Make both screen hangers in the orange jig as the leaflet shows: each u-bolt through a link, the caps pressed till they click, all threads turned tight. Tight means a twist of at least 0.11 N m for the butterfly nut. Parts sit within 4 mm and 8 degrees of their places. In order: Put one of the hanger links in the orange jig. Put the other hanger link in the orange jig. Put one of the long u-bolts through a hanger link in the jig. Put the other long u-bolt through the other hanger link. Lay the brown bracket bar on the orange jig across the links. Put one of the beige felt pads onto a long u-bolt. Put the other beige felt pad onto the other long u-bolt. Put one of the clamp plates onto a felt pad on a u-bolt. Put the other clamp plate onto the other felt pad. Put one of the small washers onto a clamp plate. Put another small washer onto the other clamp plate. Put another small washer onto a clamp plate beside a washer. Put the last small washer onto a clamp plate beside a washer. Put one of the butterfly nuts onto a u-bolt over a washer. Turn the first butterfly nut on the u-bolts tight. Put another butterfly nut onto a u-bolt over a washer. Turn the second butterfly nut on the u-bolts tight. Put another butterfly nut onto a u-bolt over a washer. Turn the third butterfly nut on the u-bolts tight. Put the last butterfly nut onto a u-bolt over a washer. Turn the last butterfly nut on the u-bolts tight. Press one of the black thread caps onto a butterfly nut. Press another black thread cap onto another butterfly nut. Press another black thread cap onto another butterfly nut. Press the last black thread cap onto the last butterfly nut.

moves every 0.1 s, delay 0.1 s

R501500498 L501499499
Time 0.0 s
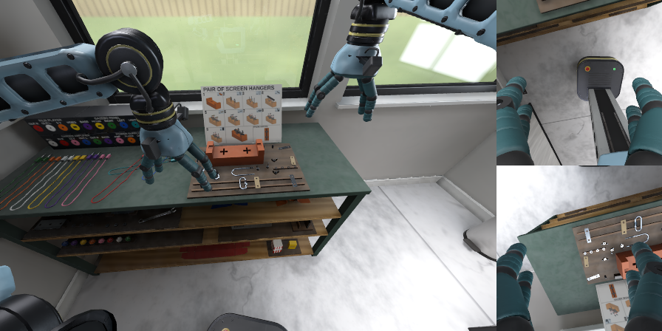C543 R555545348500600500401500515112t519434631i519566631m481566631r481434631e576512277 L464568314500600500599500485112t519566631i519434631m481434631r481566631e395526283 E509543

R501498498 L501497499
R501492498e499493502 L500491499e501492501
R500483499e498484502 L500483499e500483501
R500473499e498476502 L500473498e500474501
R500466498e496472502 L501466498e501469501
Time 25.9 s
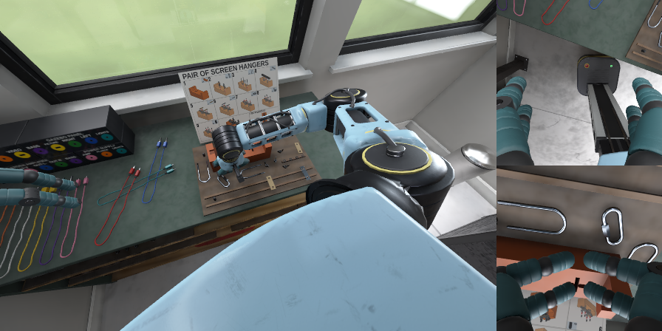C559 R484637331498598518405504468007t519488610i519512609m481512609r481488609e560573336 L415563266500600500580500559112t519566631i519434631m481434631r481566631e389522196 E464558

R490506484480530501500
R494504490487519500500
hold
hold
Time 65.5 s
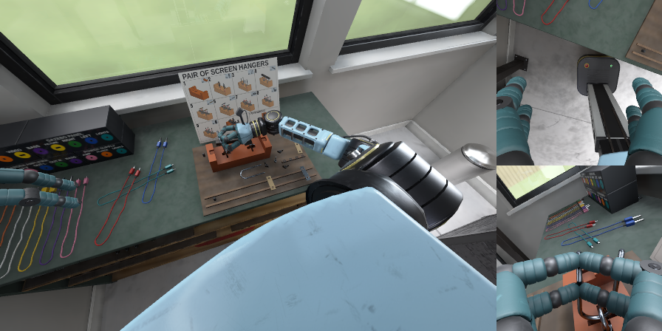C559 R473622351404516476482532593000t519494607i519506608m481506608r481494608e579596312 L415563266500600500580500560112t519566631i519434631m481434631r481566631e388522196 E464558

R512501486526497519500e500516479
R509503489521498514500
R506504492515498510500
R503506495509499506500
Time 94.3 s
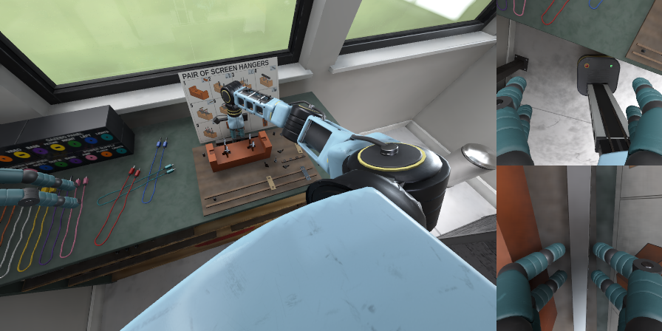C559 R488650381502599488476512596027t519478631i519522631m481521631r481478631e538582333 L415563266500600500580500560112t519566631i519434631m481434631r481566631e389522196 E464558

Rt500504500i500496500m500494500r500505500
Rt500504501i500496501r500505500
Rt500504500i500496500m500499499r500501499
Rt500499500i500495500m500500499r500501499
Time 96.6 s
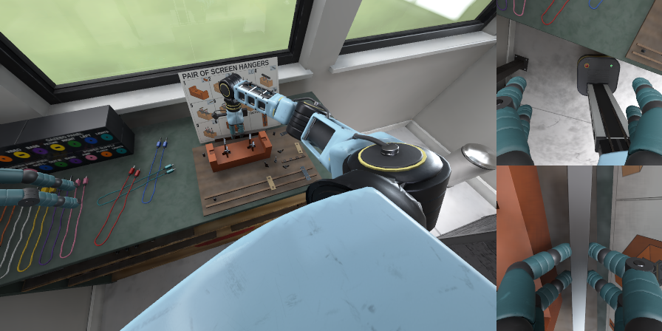C559 R487639380503599490476511596013t519486630i519515631m481514631r481485631e543579334 L415563266500600500580500560112t519566631i519434631m481434631r481566631e389522195 E464558

R500431475502498501500
R500433470503498501500
R500449457505497501500
R499468446506496501500
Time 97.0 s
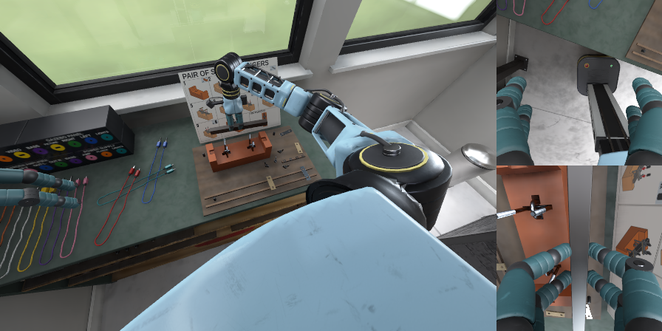C559 R487621373501600493474507596013t519486630i519515631m481514631r481485631e549576336 L415563266500600500580500560112t519566631i519434631m481434631r481566631e389522195 E464558

R499485445506496501500
R500494453504497501500
R500498469502498501500
Rt500527484i500458467
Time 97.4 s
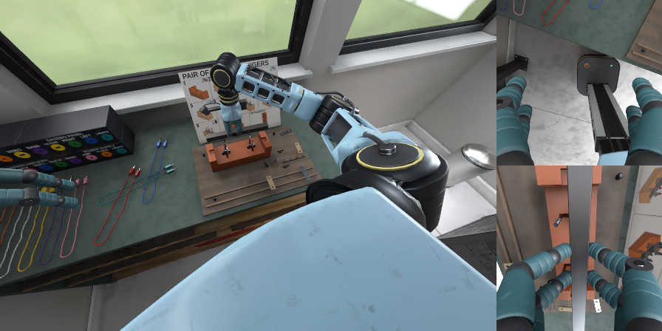C559 R486616358500600500470500596013t519486630i519515631m481514631r481485631e557577335 L415563266500600500580500560112t519566631i519434631m481434631r481566631e389522196 E464558

hold
hold
hold
hold
R500507499499500500500
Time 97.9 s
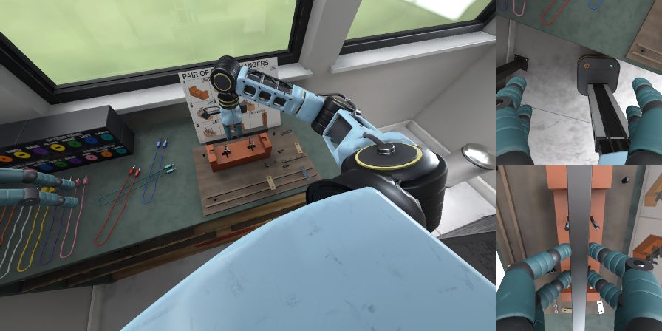C559 R486616356500600500470500595013t519486630i519515631m481514631r481485631e558577334 L415563266500600500580500559112t519566631i519434631m481434631r481566631e389522196 E464558

R499515499498500499500
R499522499
R499524499498500500500
R500525499499499502500
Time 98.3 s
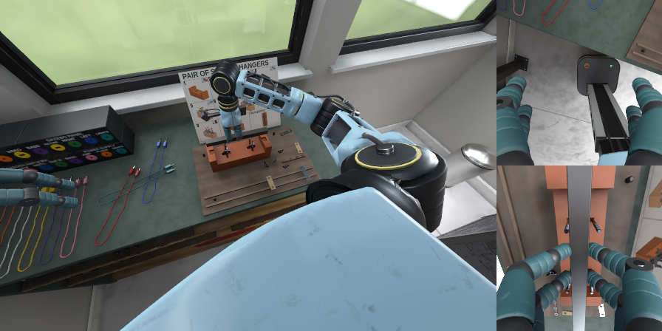C559 R486619356501600498470502595013t519486630i519515631m481514631r481485631e557578334 L415563266500600500580500560112t519566631i519434631m481434631r481566631e389522196 E464558

R500523499499498503500
R501518499
R502512499
R503507500
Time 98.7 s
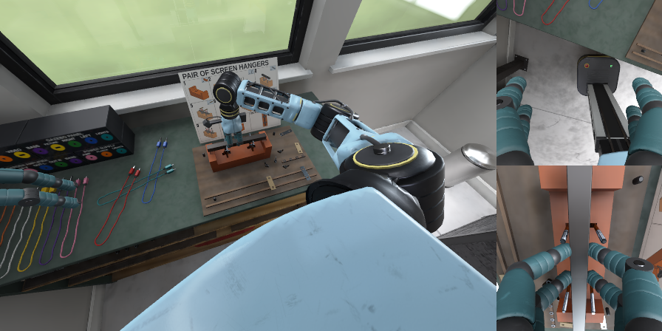C559 R486627355499600496468503595013t519486630i519515631m481514631r481485631e559581332 L415563266500600500580500559112t519566631i519434631m481434631r481566631e389522196 E464558

R504504500
R503503500501500499500
R502504500501500497500
hold
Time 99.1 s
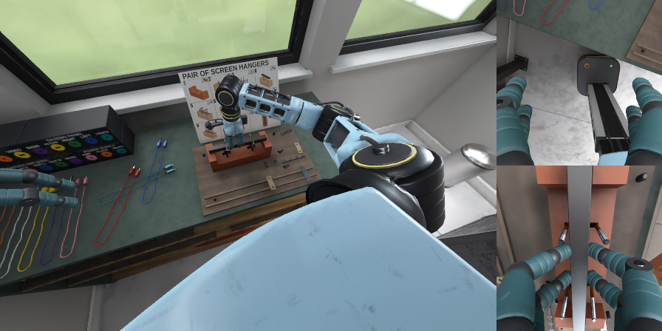C559 R487629356499600497468503595013t519486630i519515631m481514631r481485631e559581332 L415563266500600500580500560112t519566631i519434631m481434631r481566631e389522196 E464558

R500502499501500498500
hold
hold
hold
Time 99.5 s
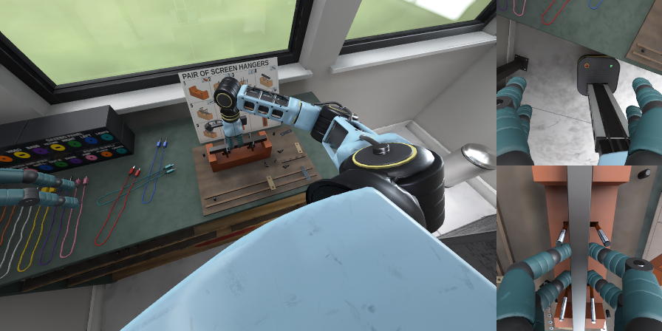C559 R487630356501600498468503595013t519486630i519515631m481514631r481485631e558582332 L415563266500600500580500560112t519566631i519434631m481434631r481566631e389522196 E464558

R500501499
R500503499
R500503499
hold
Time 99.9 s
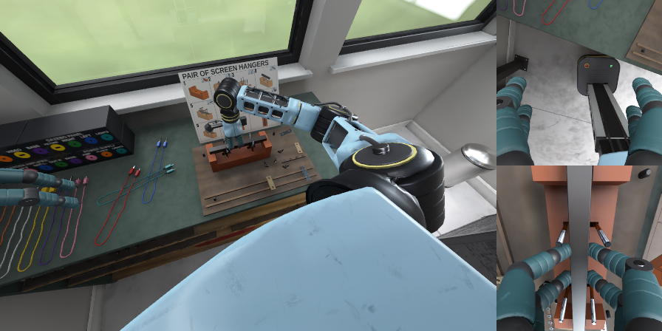C559 R486631356501600498468503595013t519486630i519515631m481514631r481485631e558582332 L415563266500600500580500560112t519566631i519434631m481434631r481566631e389522196 E464558

R500501499t500527485
hold
hold
hold
Rt500514494i500475487m500475488r500525488
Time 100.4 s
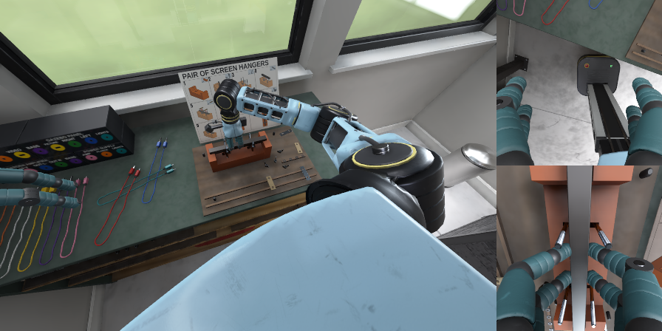C559 R486631356501600498468503595013t519486630i519515631m481514631r481485631e558582332 L415563266500600500580500559112t519566631i519434631m481434631r481566631e389522196 E464558

Rt500499500i500499500m500501500r500501500
Rt500498500i500502500m500502500r500498500
Rt500496500i500504500m500504500r500496500
Rt500494500i500506499m500506499r500494499
Rt500493501i500506500m500507500r500493500
